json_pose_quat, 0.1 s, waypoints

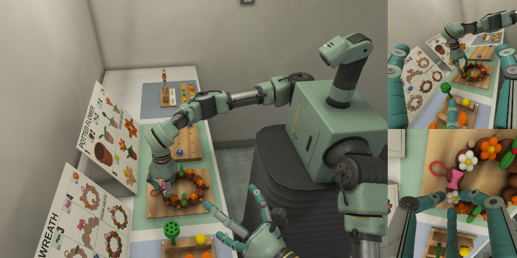R 568 25 70, 0 0 -100, -98 20 0, 29, tips 0 -22 146, 21 11 147, -19 10 147. L 407 291 294, 52 -85 -7, -82 -52 23, 142, tips 0 82 147, 71 -41 147, -71 -41 147. Base. Camera 515 683 871, -6 -77 -63, -100 9 -1
{"right": {"position": [0.568, 0.025, 0.070], "rotation": [0.000, 0.632, -0.775, 0.002], "gripper": 0.029, "thumb": [0.000, -0.022, 0.146], "index": [0.021, 0.011, 0.147], "middle": [-0.019, 0.010, 0.147]}, "left": {"position": [0.407, 0.291, 0.294], "rotation": [0.400, 0.674, -0.283, 0.552], "gripper": 0.142, "thumb": [0.000, 0.082, 0.147], "index": [0.071, -0.041, 0.147], "middle": [-0.071, -0.041, 0.147]}, "base": [0.000, 0.000, 0.000]}

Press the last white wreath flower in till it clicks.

{"right": {"position": [0.571, 0.011, 0.075], "gripper": 0.038, "thumb": [0.000, -0.027, 0.146], "index": [0.024, 0.013, 0.147], "middle": [-0.024, 0.013, 0.147]}, "left": {"rotation": [0.400, 0.674, -0.284, 0.552]}, "base": [0.001, 0.001, 0.000]}
